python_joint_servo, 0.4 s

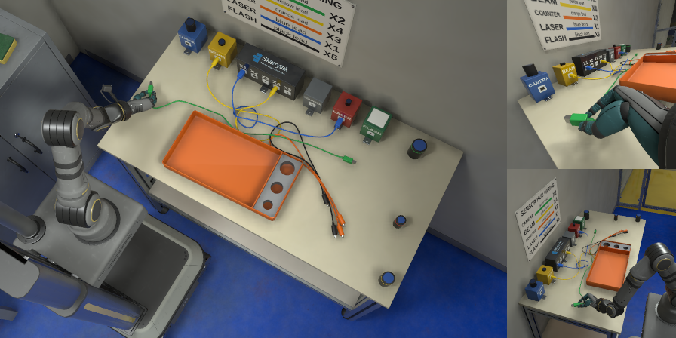R joints -19 25 9 132 63 -52 41, 505 95 43, 76 28 -59, 35 -94 0, 4, tips 13 26 105, 13 49 106, 6 37 56. Torso joints 533. Base. Camera -25 -666 1619, 28 20 -94, 50 -87 -3
arm.servo_j([-0.331, 0.443, 0.161, 2.304, 1.101, -0.912, 0.720])
arm.gripper.move(0.004)
arm.move_thumb(0.013, 0.026, 0.105)
arm.move_index(0.013, 0.049, 0.106)
arm.move_middle(0.006, 0.037, 0.056)
torso.move(0.533)
base.move(0.000, 0.000, 0.000)

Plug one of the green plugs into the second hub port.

arm.servo_j([-0.330, 0.434, 0.161, 2.303, 1.108, -0.908, 0.710])
arm.gripper.move(0.000)
arm.move_thumb(0.014, 0.041, 0.101)
arm.move_index(0.015, 0.034, 0.101)
arm.move_middle(0.006, 0.038, 0.053)
